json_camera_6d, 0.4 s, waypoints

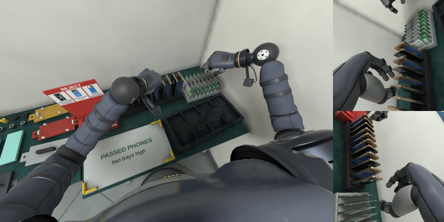R 200 -185 597, -15 12 98, -95 -30 -11, 18, tips 15 24 124, 15 70 125, 6 43 75, -10 40 67, -21 39 60. L -62 -99 547, -15 12 98, -65 73 -19, 18, tips 15 -30 124, 24 -64 125, 6 -64 125, -10 -40 66, -22 -39 60. Base. Camera 675, 0 -52 -85
{"right": {"position": [0.200, -0.185, 0.597], "rotation": [-0.278, 0.947, -0.158, -0.948, -0.298, -0.114], "gripper": 0.018, "thumb": [0.015, 0.024, 0.124], "index": [0.015, 0.070, 0.125], "middle": [0.006, 0.043, 0.075], "ring": [-0.010, 0.040, 0.067], "little": [-0.021, 0.039, 0.060]}, "left": {"position": [-0.062, -0.099, 0.547], "rotation": [0.743, 0.669, 0.036, -0.652, 0.734, -0.189], "gripper": 0.018, "thumb": [0.015, -0.030, 0.124], "index": [0.024, -0.064, 0.125], "middle": [0.006, -0.064, 0.125], "ring": [-0.010, -0.040, 0.066], "little": [-0.022, -0.039, 0.060]}, "base": [0.000, 0.000, 0.000]}

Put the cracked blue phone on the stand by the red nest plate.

{"right": {"position": [0.230, -0.141, 0.671], "rotation": [-0.652, 0.735, -0.186, -0.753, -0.656, 0.047], "gripper": 0.018, "thumb": [0.015, 0.023, 0.124], "index": [0.015, 0.070, 0.125], "middle": [0.006, 0.043, 0.075], "ring": [-0.010, 0.040, 0.066], "little": [-0.021, 0.039, 0.060]}, "left": {"position": [-0.103, -0.127, 0.610], "rotation": [0.458, 0.888, 0.049, -0.869, 0.458, -0.185], "gripper": 0.018, "thumb": [0.015, -0.030, 0.125], "index": [0.024, -0.063, 0.125], "middle": [0.006, -0.064, 0.125], "ring": [-0.010, -0.040, 0.066], "little": [-0.021, -0.039, 0.060]}, "base": [0.000, 0.000, 0.000]}
